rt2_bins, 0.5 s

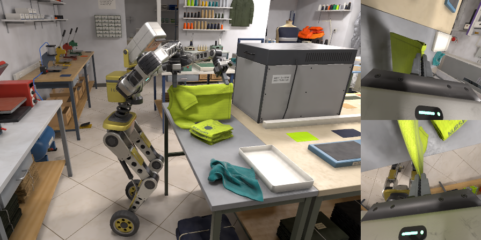R 300 -139 1114, 2 -6 -100, 32 -94 7, 4. L 598 -31 1111, 34 -58 -74, 19 -73 66, 4. Base. Camera 456 -1490 1457, -8 92 -38, 100 10 2

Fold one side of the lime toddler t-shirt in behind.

0 117 160 94 117 124 126 252 120 155 94 134 134 126 251 128 128 128
